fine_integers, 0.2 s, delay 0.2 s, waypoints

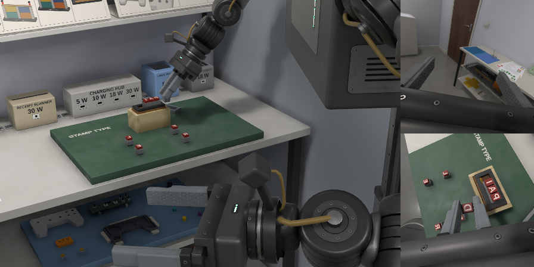R 384 -612 138, 61 20 -77, 31 -95 0, 21. L 390 410 365, 96 -25 -7, -25 -97 1, 110. Camera 344 970 727, -3 -91 -41, -100 4 -2
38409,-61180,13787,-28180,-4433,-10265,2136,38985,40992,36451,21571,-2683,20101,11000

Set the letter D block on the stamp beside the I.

45826,-63004,13787,-27373,-6560,-9895,1636,39025,40972,36445,21574,-2686,20092,11000
